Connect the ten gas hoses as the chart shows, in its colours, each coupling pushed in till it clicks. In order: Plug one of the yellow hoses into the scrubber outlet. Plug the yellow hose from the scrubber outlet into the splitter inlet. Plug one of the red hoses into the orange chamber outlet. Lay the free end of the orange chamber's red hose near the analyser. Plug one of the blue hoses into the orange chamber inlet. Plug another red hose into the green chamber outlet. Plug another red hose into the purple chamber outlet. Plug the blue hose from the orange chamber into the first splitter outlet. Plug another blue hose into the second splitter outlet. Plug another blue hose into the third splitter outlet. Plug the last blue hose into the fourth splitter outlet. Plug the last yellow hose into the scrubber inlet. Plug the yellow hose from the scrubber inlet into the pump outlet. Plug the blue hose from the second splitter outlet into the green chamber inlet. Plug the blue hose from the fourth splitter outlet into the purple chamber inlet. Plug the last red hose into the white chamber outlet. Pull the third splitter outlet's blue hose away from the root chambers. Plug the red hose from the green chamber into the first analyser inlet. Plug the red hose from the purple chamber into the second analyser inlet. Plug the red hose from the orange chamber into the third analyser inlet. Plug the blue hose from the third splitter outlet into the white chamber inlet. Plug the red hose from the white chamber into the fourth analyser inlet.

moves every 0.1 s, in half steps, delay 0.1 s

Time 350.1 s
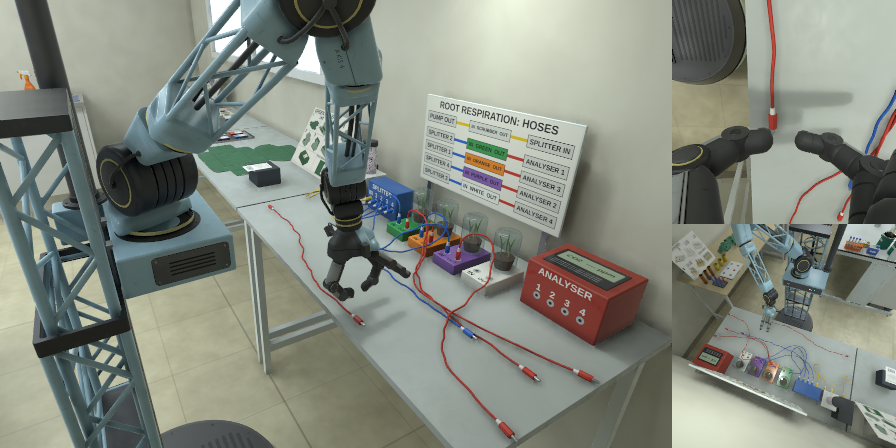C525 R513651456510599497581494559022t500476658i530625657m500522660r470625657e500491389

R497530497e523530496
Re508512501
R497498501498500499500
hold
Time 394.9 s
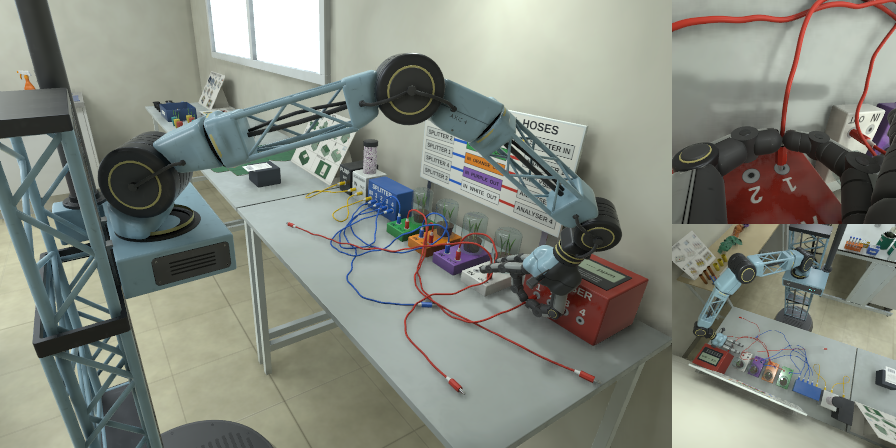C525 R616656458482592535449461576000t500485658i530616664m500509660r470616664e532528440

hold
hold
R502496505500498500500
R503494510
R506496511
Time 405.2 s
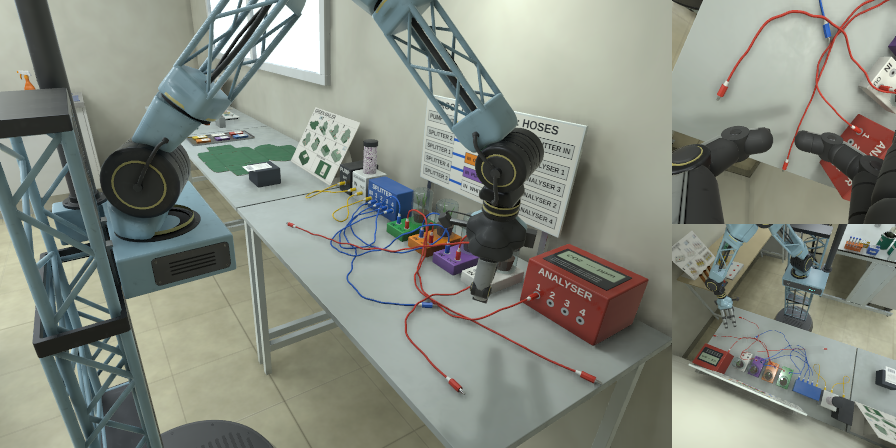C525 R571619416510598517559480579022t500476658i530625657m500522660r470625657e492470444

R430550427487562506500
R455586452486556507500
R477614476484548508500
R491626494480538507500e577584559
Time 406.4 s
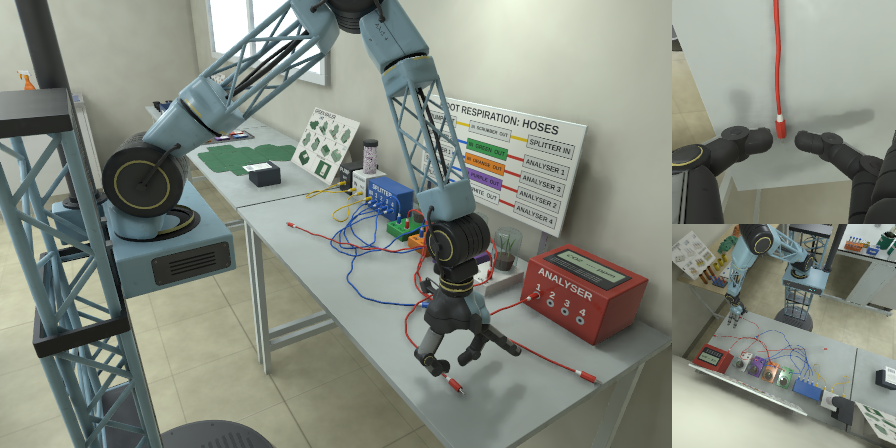C525 R560656405508600494592495538022t500476658i530625657m500521660r470625657e510490453

R499504502500498500500
R498508504498496499500
R499512502500494500500
R497512503500494500500
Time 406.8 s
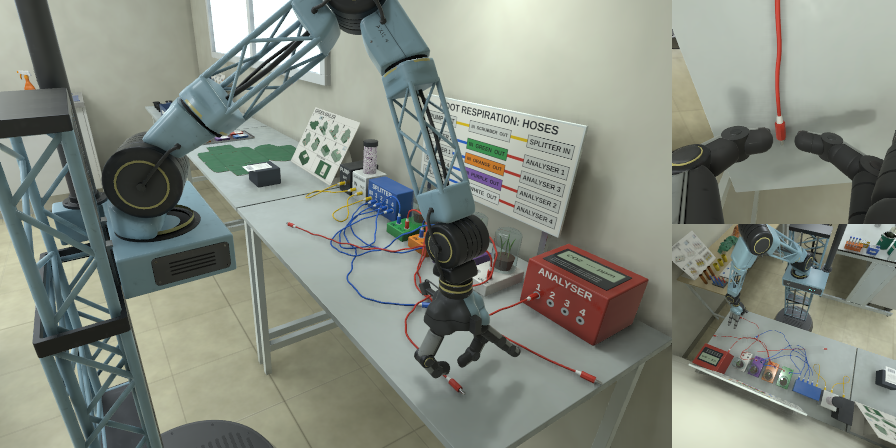C525 R559658405508599494591495540022t500476658i530625657m500521660r470625657e511490453

R497510501500494500500
R497510503500494500500
R499510504500492500500
R498510504500494500500
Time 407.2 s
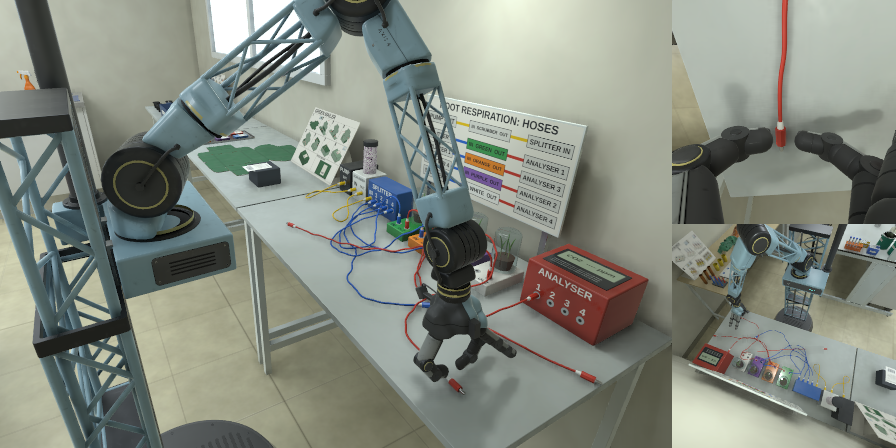C525 R559660406508599494589495545022t500476658i530625657m500521660r470625657e511491450

R499510502500496500500
R499510502500496500500
R500510500
R500510500
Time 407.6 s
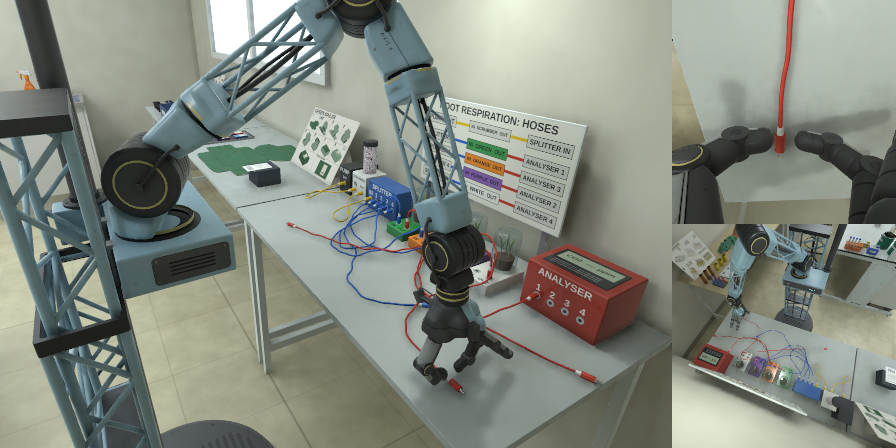C525 R559662406508599495588495547022t500476658i530625657m500521660r470625657e512492449

R500510500
R500508500
R500508500
R498506499
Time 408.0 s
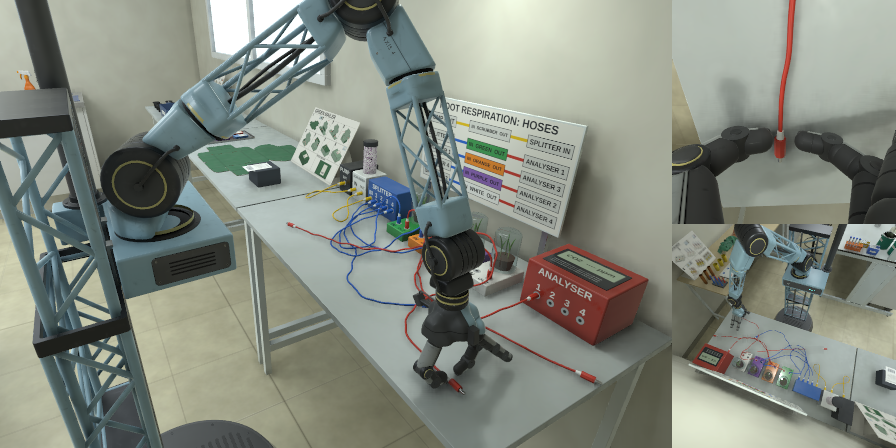C525 R559664406509599495588495547022t500476658i530625657m500521660r470625657e513493448

R498506499
R500506500
R500506500
R500506500
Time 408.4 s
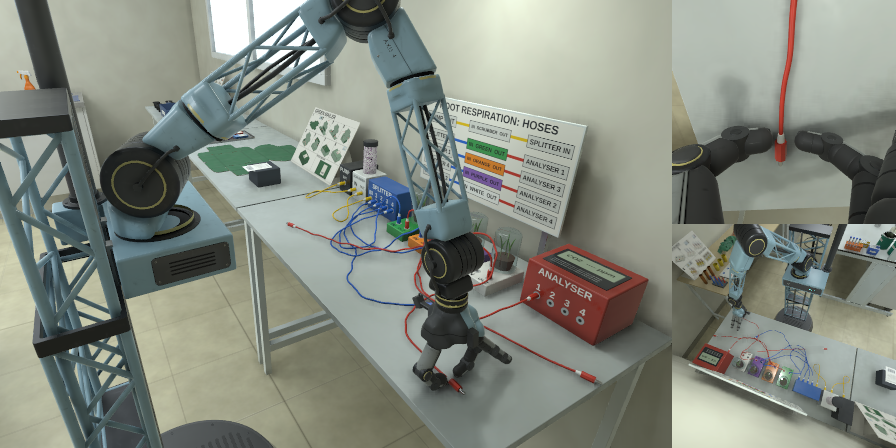C525 R559665406509599495588495547022t500476658i530625657m500521660r470625657e514494447

R500506500
R500500500
hold
hold
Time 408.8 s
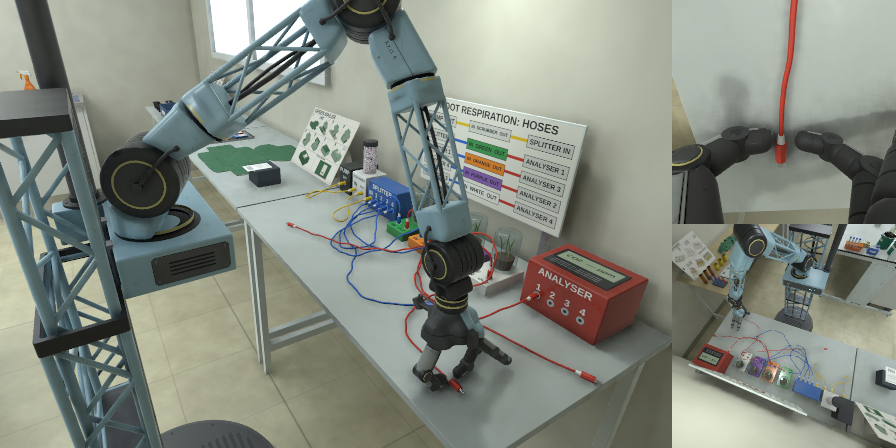C525 R559666406508599495588495547022t500476658i530625657m500521660r470625657e514494447

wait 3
R499498502
R497498503t500502500m500498500
Rt500505500m500495500
Rt500505500m500495500
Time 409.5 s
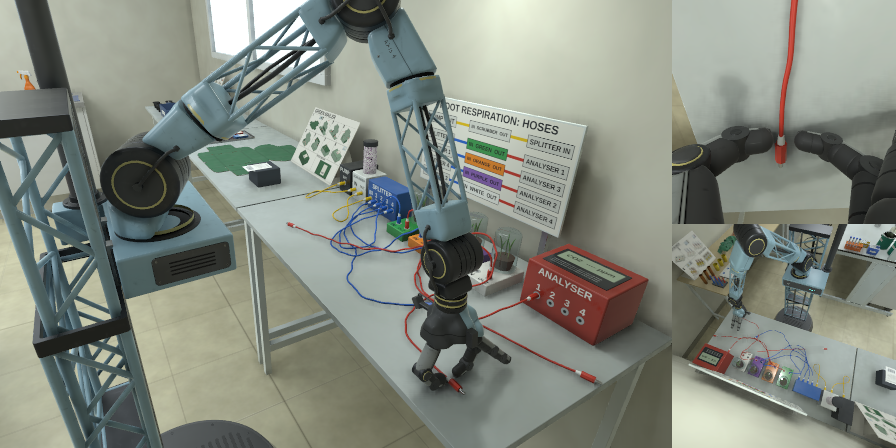C525 R558665406509599495588495547019t500478658i530625657m500520660r470625657e514494447

Rt500504500m500495500
Rt500503500m500495500
Rt500503500m500495500
Rt500504500m500495500
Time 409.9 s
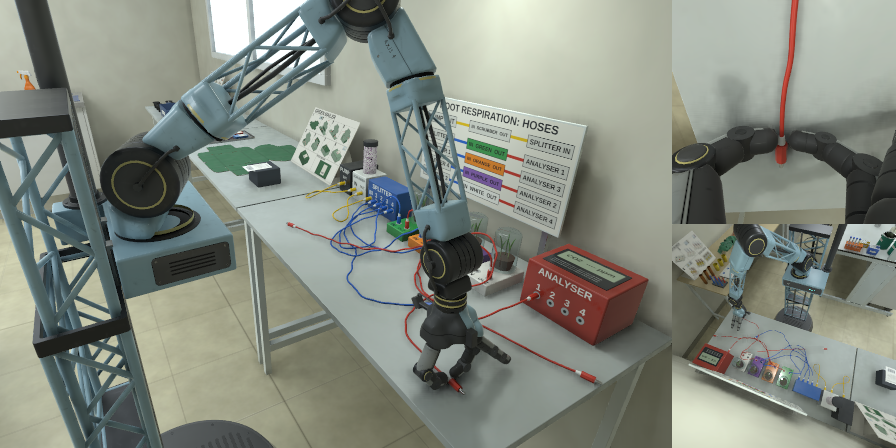C525 R558665406509599495588495547008t500482658i530625657m500514660r470625657e514494447

Rt500504500m500495500
Rt500504500m500495500
Rt500501500m500496500
Rt500503498i500499501m500494497r500498501
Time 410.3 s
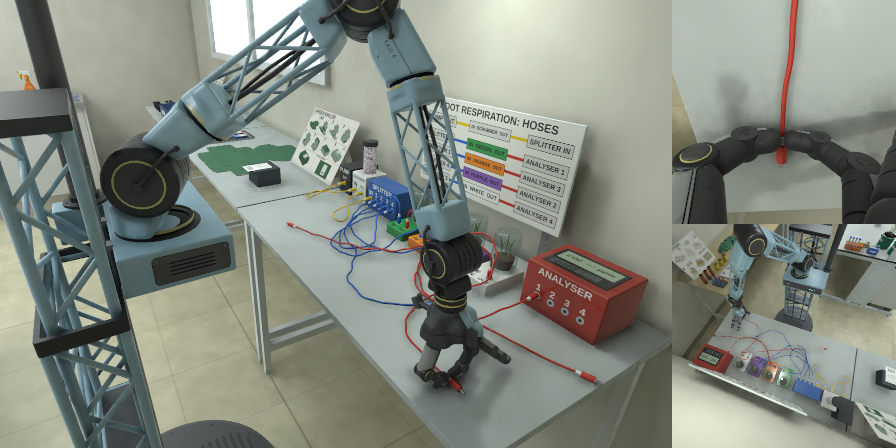C525 R558665406509599495588495547002t500485659i530625657m500510661r470625657e514494447

Rt500504498i500497502r500497503
Ri500496503r500496503
R500496500i500497503r500494505
R500492500i500495504m500494497r500495504
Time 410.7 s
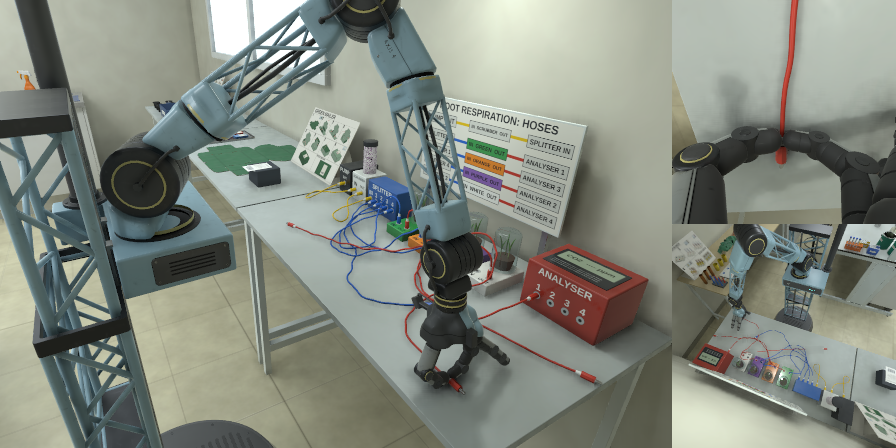C525 R558665406509599495588495547000t500485658i530621660m500509660r470620661e514493447

R500488500i500495504r500496503
R500482500
R499470502
R499464502
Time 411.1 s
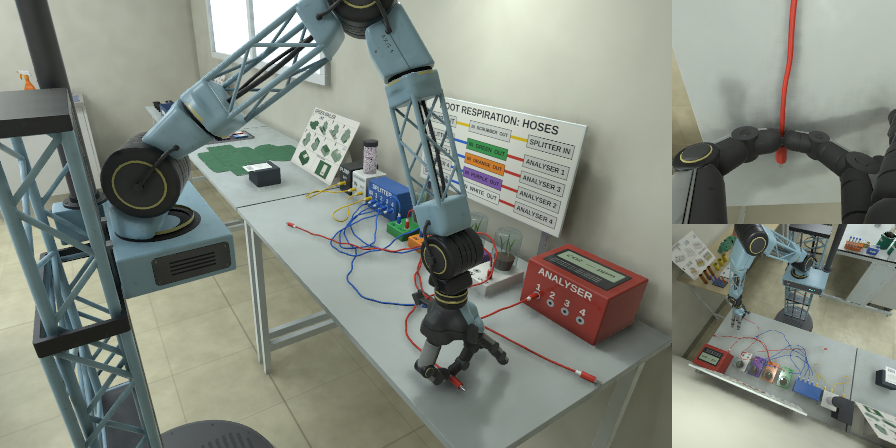C525 R558661406509599495588495547000t500485658i530616664m500509661r470616664e512491448

R500474500
hold
hold
hold
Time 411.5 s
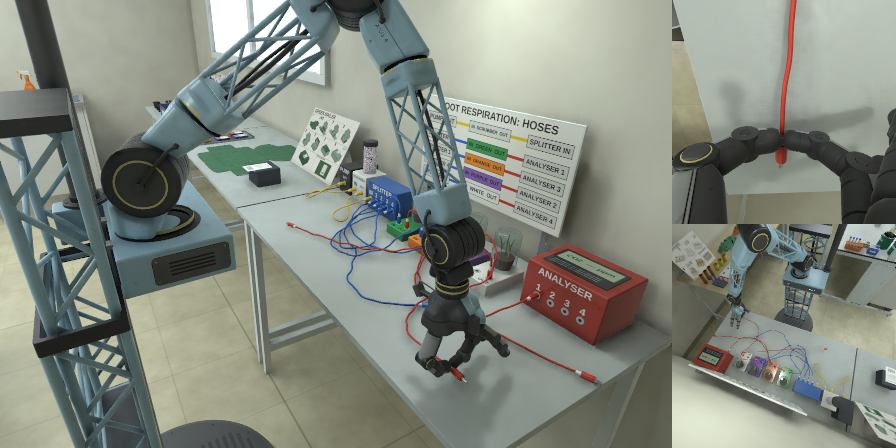C525 R558658406509599495588495547000t500485658i530616664m500509661r470616664e510489450

R502470505507492499500
R504438510514484497500
R506406513521474496500e443432455
R509388521524468495500
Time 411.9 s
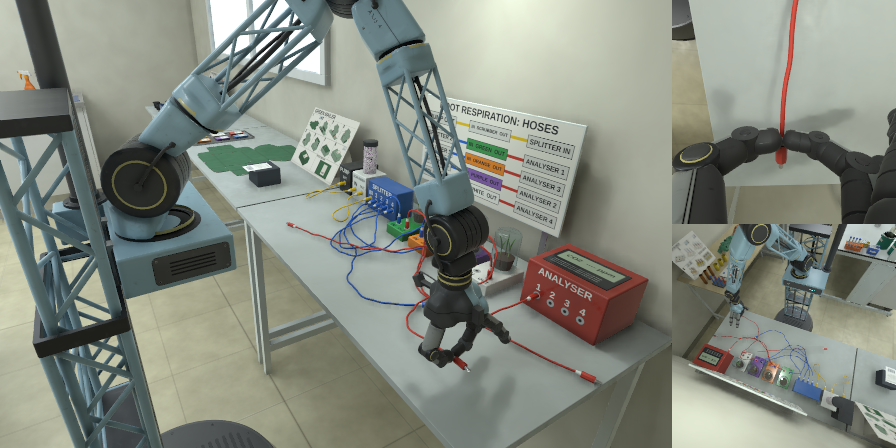C525 R559647408511599504582489556000t500485658i530616664m500509661r470616664e503480444

R512374524523462492500
R511370522520460489500
R516372524516456487500e423440471
R531382524510454485500t500504498i500498501m500494497r500499501e438454483
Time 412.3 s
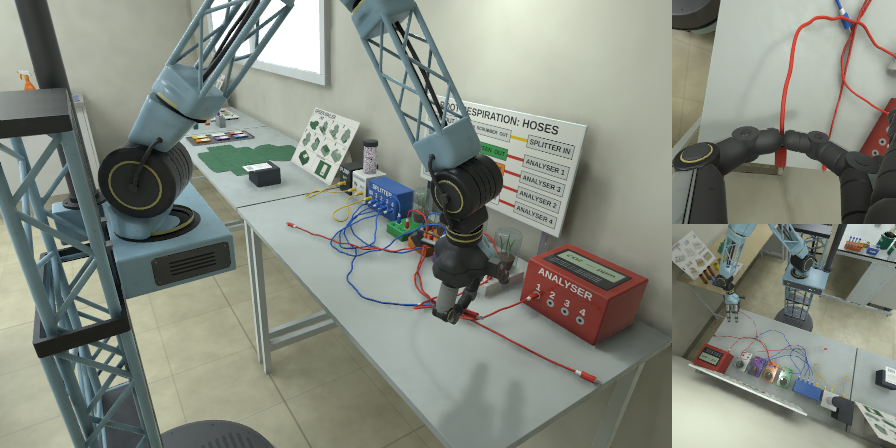C525 R562620414515597521561474575000t500486658i530616664m500508660r470616664e486465436

R566414518502452484500t500505497i500497502m500493496r500497502e479486489
R601454511494450487500
R622498508490448492500i500497502m500491495r500496503
R623532511490448494500t500506497i500496503r500497502
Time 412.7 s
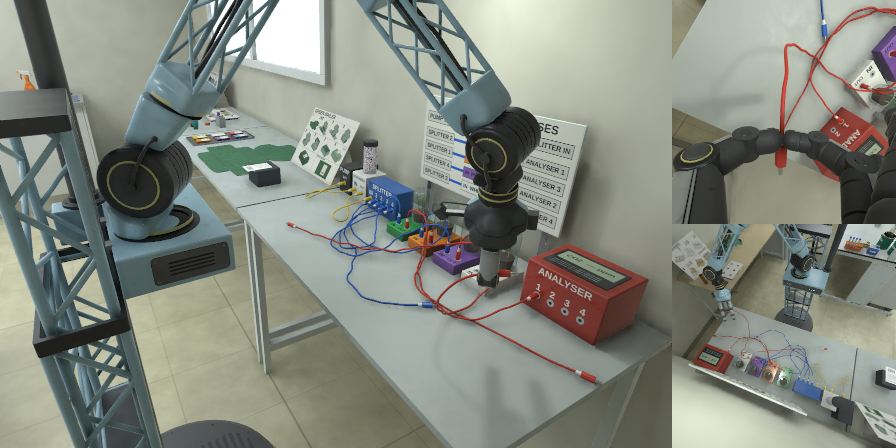C525 R581609417515596524528473592000t500486658i530613666m500508660r470613666e489468435

R605562523493446497500i500496503m500490494r500496503
R586584539495444502500e597594500
R561600557498446506500t500507496i500497502m500488493r500496502e590598506
R542608567501446507500t500508495i500496502m500487492r500496502e580598504
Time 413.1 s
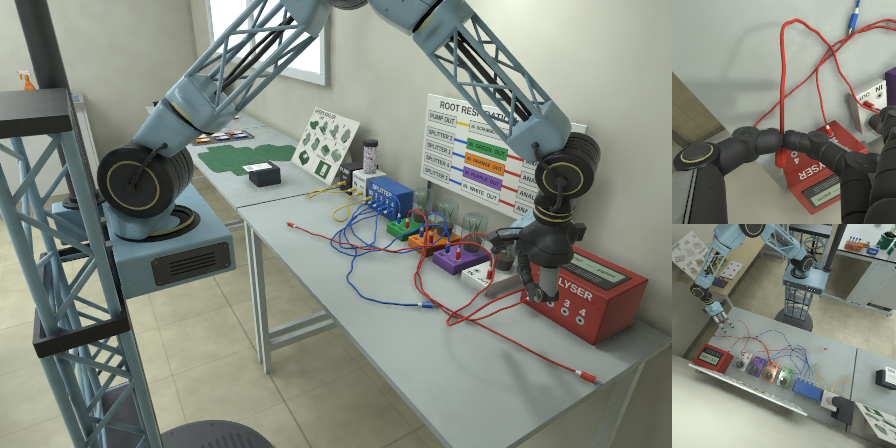C525 R599625424503597524489476597000t500486658i530609669m500508661r470609669e509487434

R529608568506446507500e575602500
R529608566510448506500t500509495i500496502m500486491r500497502e568606497
R530604564512454503500e564608498
R532592560512462503500t500510494i500497502m500485490r500496502
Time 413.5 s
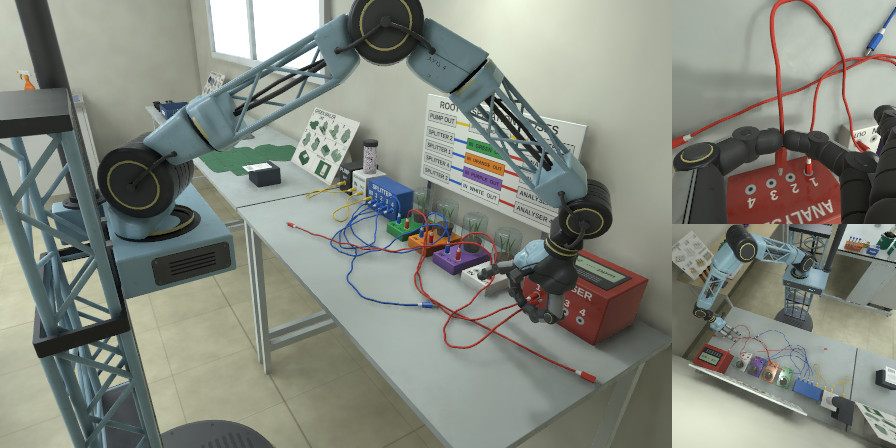C525 R605648438488595528455469584000t500486658i530605671m500508661r470605671e524510435

R535562547508476501500i500496502m500484490r500496502
R535532531
R522510515t500511493i500496502m500482488r500497502
hold
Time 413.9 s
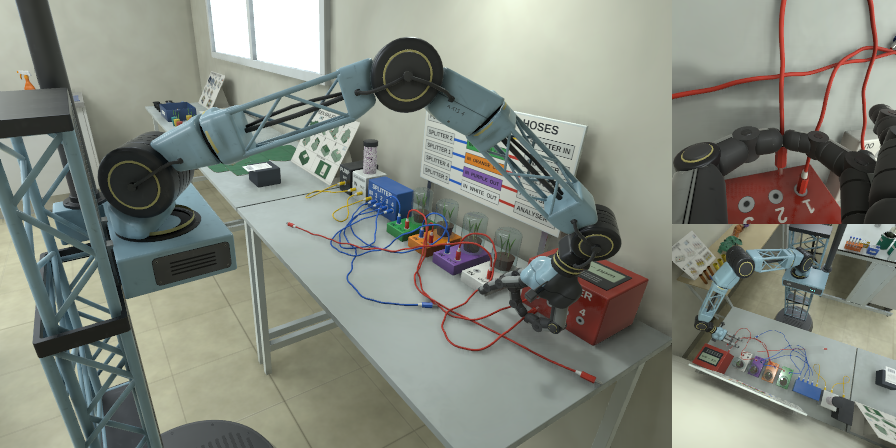C525 R611657445483594530447466578000t500486658i530601673m500508661r470601673e530523436

Rt500512493i500496502m500481488r500496502
hold
R502498501501500498500i500496502m500481487r500496502
R506498502
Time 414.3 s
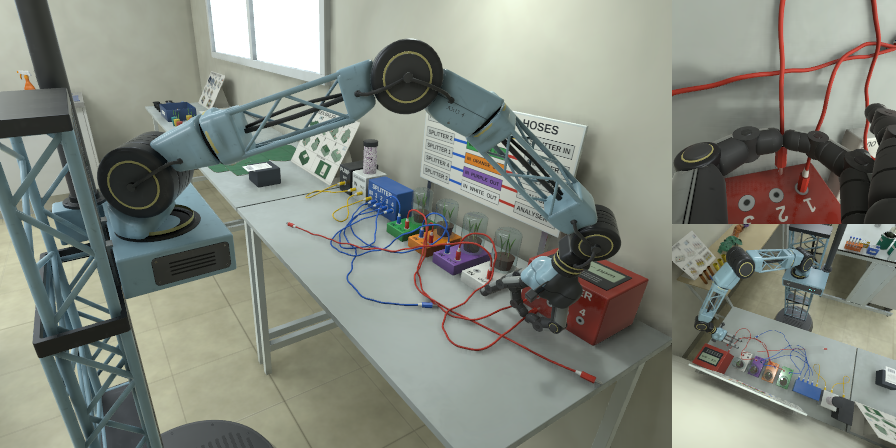C525 R612657445484594530447466578000t500487658i530597675m500508661r470597675e530523435

R507498503
R509498504
R509496504
R511496505
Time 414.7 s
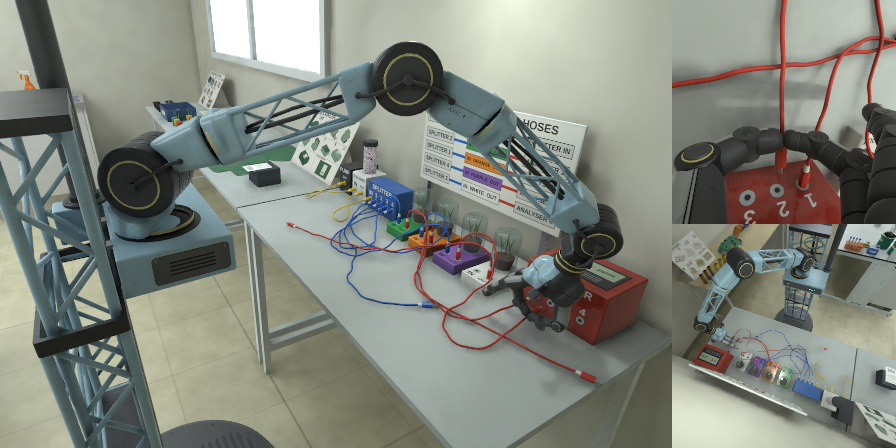C525 R614656446484594530447466578000t500487658i530595676m500508661r470595676e531524435

R511496505
R509498504
R509498504
R509498504
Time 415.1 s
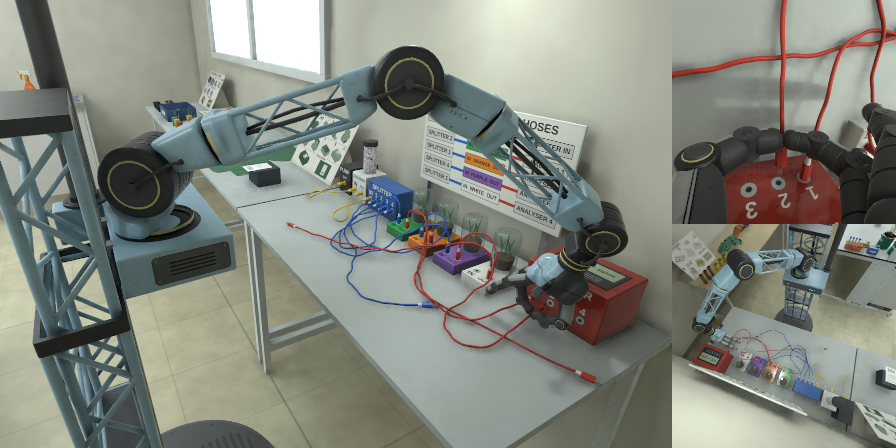C525 R616656447484594530447466578000t500487658i530595676m500508661r470595676e531526436

R509498504
R509498504
R512496503
R511498505
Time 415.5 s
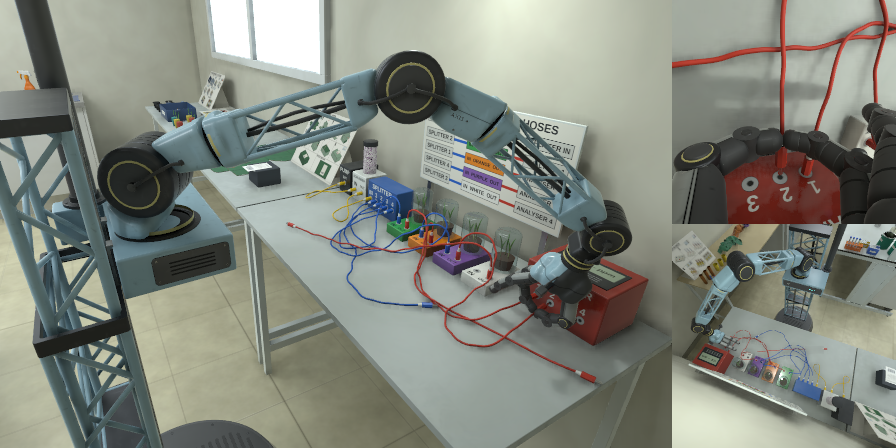C525 R618655448485594530447466578000t500487658i530595676m500508661r470595676e532528436

R509500506
R506504507
R506506507
R504506506
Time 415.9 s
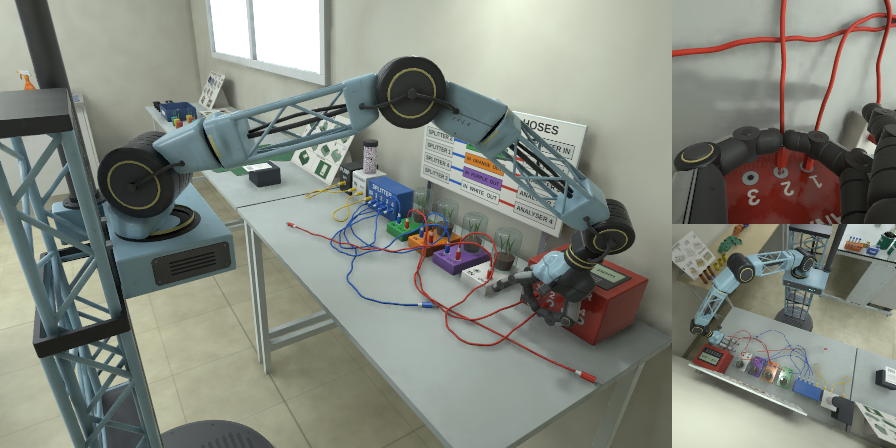C525 R620656449484594530447466578000t500487658i530595676m500508661r470595676e532530437

R504506506
R505504504
R505504504
R503502503
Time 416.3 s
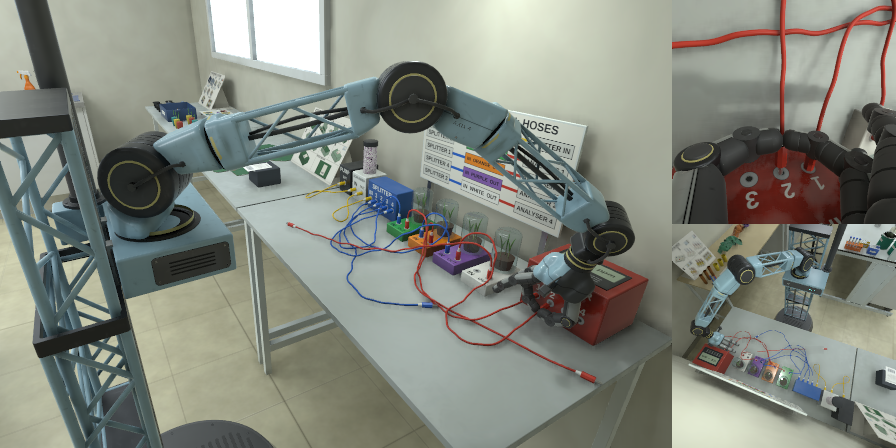C525 R621657450484594530447466578000t500487658i530595676m500508661r470595676e533532437

R500498500
hold
hold
hold
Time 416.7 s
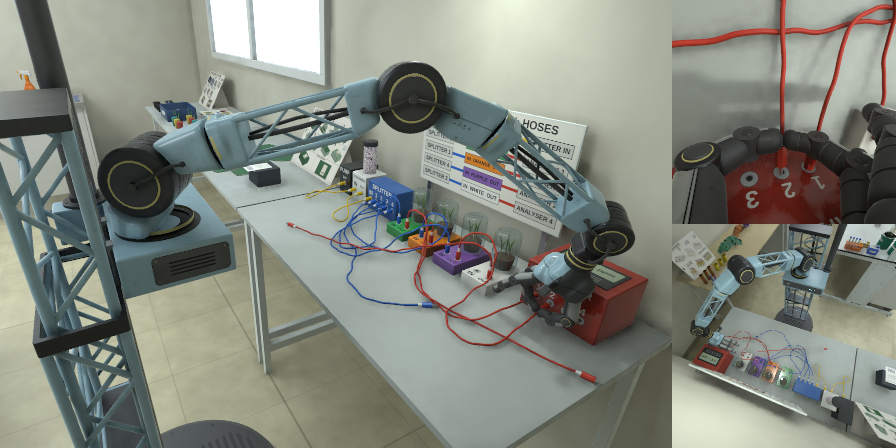C525 R621657450485594530447466578000t500487658i530595676m500508661r470595676e533531437

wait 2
R500492504
R501488507499500502500
R505488509
R510490508
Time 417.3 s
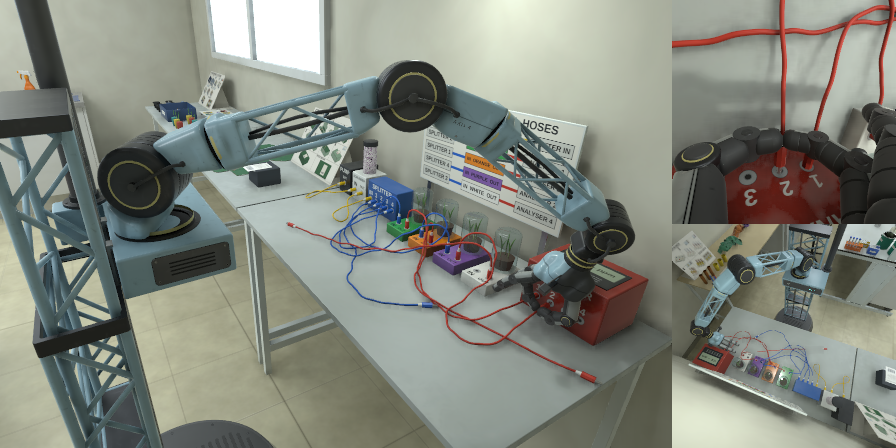C525 R620656450484594530447466578000t500487658i530595676m500508661r470595676e533531438

R511492509
hold
hold
R503496503
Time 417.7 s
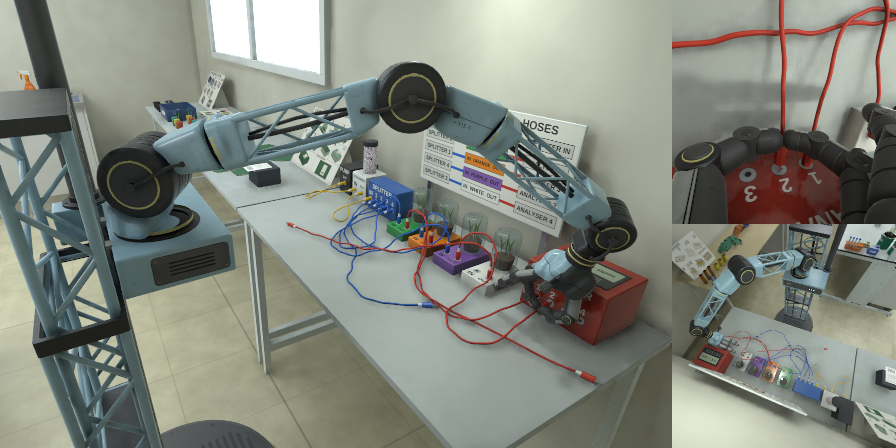C525 R620655450483594530448466578000t500487659i530595676m500508661r470595676e533531438

R496498499
R489498496
R482500491
R476504484
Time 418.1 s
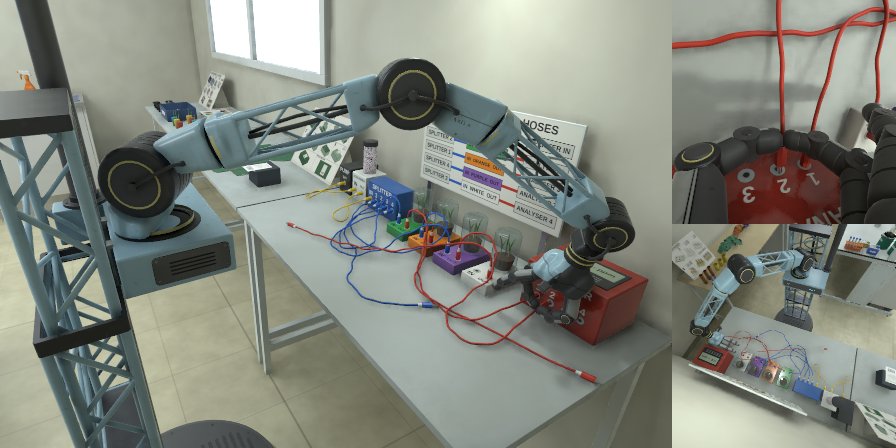C525 R619655450484594530447466578000t500487658i530595676m500508661r470595676e532528437

R471508482
R470508484
R472506484
R482506491
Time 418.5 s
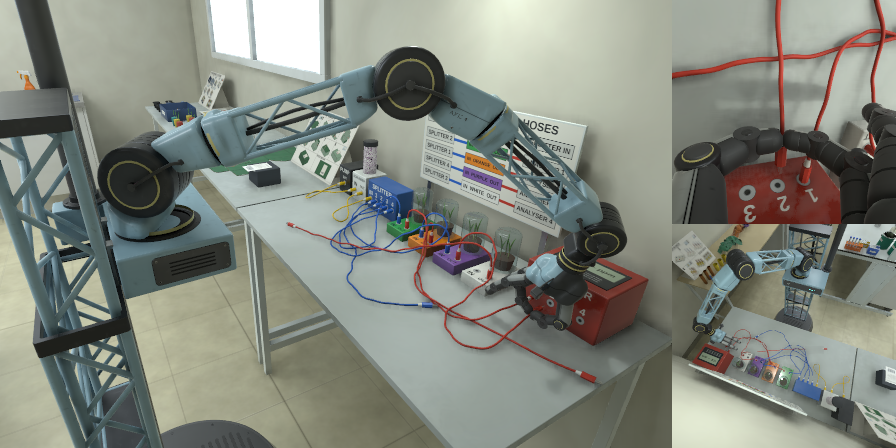C525 R613657446484594530447466578000t500487658i530595676m500508661r470595676e530524435

hold
R500500500499500502500
hold
hold
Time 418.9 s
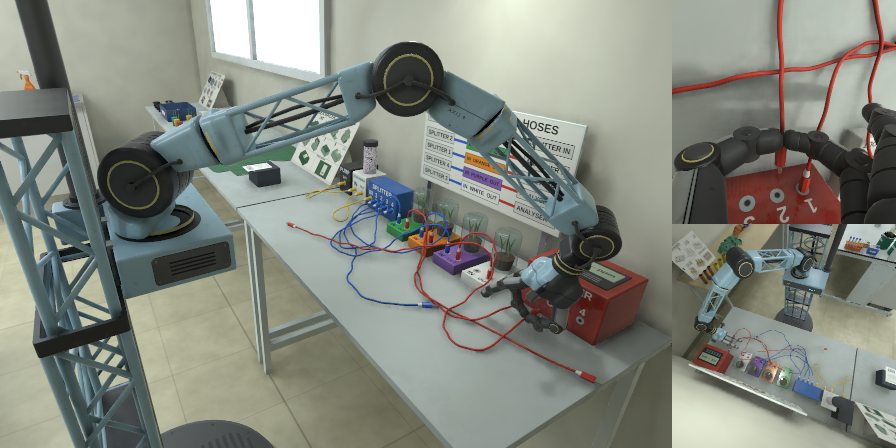C525 R612657445483594530447466578000t500487658i530595676m500508661r470595676e530524435

hold
R504498502
R507496503
R509496504
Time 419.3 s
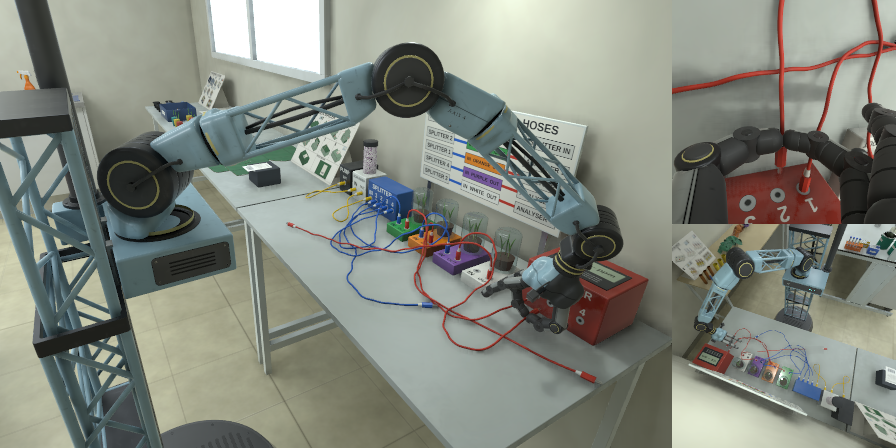C525 R613657445483594530447466578000t500487658i530595676m500508661r470595676e531524435

R509498506
R509498506
R509498506
R511496505
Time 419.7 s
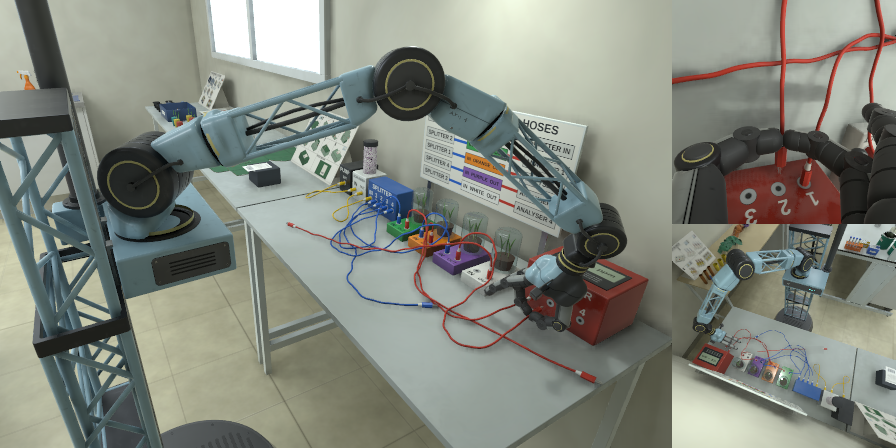C525 R615656447483594530447466578000t500487658i530595676m500508661r470595676e531526435

R511496505
R509496504
R509496504
R509496504
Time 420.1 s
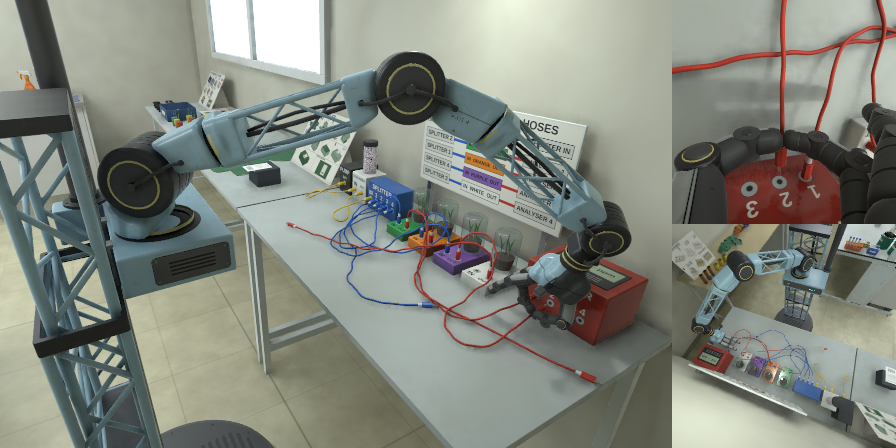C525 R617656447483594530447466578000t500487658i530595676m500508661r470595676e532528435

R509498506
R509500506
R510500506
R508502507
